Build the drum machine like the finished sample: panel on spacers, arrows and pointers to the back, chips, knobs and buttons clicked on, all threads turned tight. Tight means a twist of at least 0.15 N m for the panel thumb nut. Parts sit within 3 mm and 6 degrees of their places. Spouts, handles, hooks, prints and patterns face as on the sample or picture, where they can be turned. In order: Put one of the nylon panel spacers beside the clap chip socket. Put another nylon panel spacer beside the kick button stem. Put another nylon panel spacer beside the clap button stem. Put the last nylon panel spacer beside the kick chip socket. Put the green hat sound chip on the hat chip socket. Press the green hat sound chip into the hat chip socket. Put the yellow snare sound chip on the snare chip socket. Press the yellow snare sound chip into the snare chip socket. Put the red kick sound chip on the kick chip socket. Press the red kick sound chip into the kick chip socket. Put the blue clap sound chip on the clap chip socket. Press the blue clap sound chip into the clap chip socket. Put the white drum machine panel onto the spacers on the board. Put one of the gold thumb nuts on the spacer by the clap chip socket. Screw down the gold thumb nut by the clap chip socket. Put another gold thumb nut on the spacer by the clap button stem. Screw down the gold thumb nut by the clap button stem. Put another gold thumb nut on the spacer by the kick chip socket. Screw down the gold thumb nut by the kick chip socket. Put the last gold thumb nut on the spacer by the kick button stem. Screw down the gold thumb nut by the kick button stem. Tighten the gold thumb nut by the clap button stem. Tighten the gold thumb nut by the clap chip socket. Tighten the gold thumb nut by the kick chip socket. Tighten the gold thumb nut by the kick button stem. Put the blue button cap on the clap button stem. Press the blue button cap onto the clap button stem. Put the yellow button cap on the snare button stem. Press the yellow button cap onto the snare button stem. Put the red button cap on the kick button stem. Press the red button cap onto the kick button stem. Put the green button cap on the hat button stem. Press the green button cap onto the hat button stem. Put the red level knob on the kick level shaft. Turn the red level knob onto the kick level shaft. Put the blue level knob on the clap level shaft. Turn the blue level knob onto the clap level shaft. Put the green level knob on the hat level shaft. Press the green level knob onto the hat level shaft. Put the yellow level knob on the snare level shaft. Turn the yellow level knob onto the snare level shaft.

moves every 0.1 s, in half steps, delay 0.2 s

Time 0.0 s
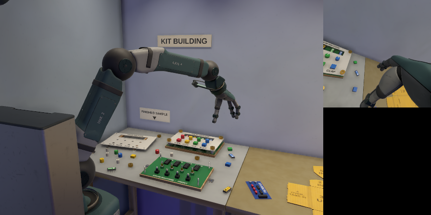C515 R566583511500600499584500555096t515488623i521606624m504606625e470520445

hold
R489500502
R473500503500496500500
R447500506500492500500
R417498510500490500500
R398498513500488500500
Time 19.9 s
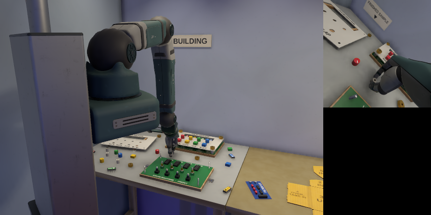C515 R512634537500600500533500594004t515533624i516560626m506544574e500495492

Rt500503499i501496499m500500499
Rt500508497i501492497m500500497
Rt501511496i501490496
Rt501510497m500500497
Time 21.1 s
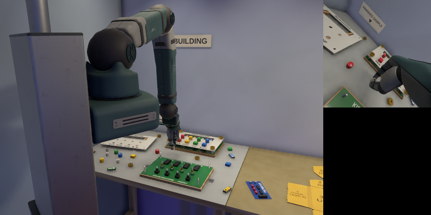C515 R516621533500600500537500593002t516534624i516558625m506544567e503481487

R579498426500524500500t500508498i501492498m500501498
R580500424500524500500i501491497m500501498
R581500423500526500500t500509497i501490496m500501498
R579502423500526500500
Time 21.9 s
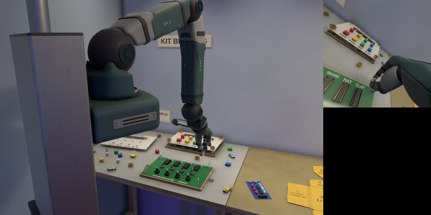C515 R548620502500600500568500574002t516535624i516557625m506545563e525480472

hold
hold
hold
R503500500
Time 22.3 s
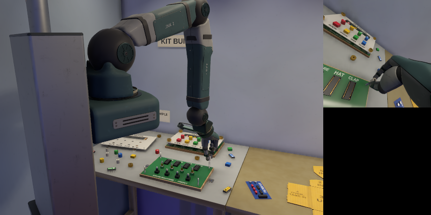C515 R550621500500600500570500572002t516535624i516557625m506545563e527481471

hold
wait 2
R500504500
R500510500
R502510501
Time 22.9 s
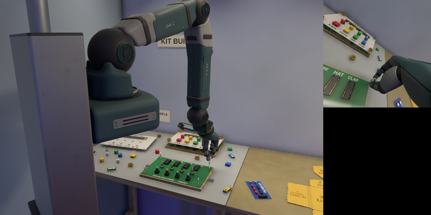C515 R550622500500600500570500572002t516535624i516557625m506545563e527481471

R502506501
R501506498
R500506497
R500506500
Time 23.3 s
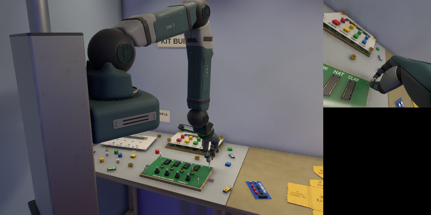C515 R550623500500600500570500572002t516535624i516557625m506545563e528483471

R500502500
hold
hold
R500500500
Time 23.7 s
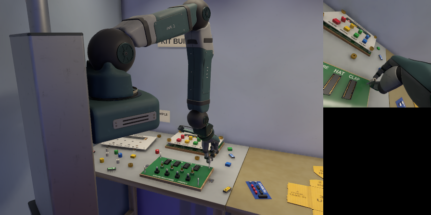C515 R550624500500600500570500572002t516535624i516557625m506545563e528484471

hold
hold
R500504500
R500508500
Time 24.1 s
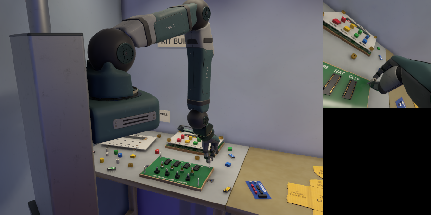C515 R550624500500600500570500572002t516535624i516557625m506545563e528484471

R500512500
R500514500
R500516500
R500516500
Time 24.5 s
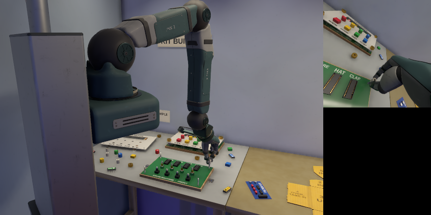C515 R550627500500600500570500572002t516535624i516557625m506545563e528486472

R500516500
R500516500
hold
hold
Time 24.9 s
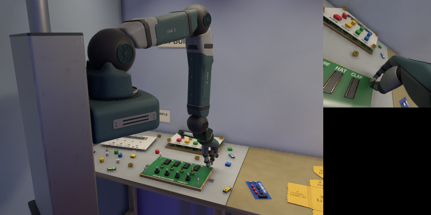C515 R550630500500600500570500572002t516535624i516557625m506545563e529490473

hold
R501500498
hold
hold
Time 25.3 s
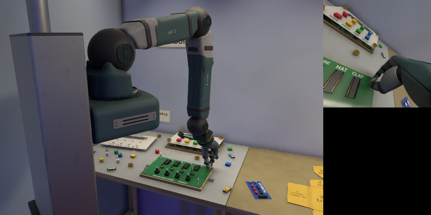C515 R550631500500600500570500572002t516535624i516557625m506545563e529490473

Rt500508498i501493498
Rt500503499i500498499
Rt500499500i500501500
Rt500497500i500503500
Rt500495500i500505500
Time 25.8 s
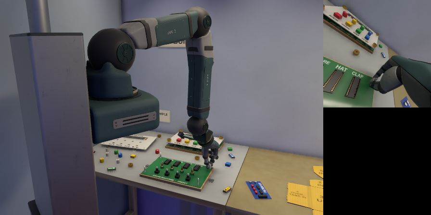C515 R550631500500600500570500572003t516534624i516558625m506545563e529490473

Rt499487500i499513500m500498503
Rt499490500i499511500m500499503
Rm500499507
Rt500498500m500500506
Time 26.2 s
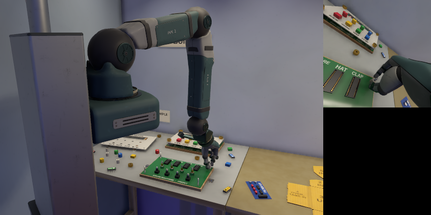C515 R550631500500600500570500572015t515526624i515567625m507544565e529490473

Rm500500506
R500496500m500500502
R500484500m500500502
R497470500m500500502
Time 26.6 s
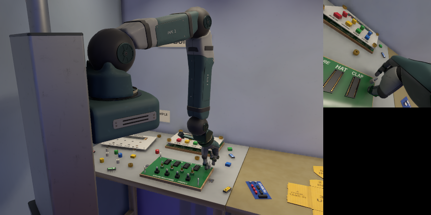C515 R550631500500600500570500572021t515522624i515572625m507544572e529490473

R483452503500496500500
R464444506500492500500
R436460511500486500500
R412484517500480500500
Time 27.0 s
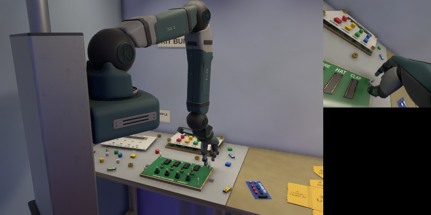C515 R548623500500600500568500573021t515521624i515572625m507543574e526480472

R400496520500476500500
R397500521499476502500
R399500519499476502500
R396500519500474500500
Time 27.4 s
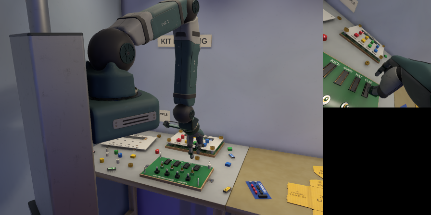C515 R529619503501600500556500583021t515521624i515572625m507544574e515478479

R396500519500472500500
R396502519500472500500
R396502519502472501500
R396500519500472503500
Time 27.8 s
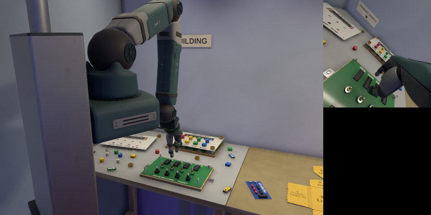C515 R508619507501600500539500592021t515521624i515572625m507544574e501478487

R396500519499472502500
R396500519500470500500
R396500519500470500500
R394500518502472501500
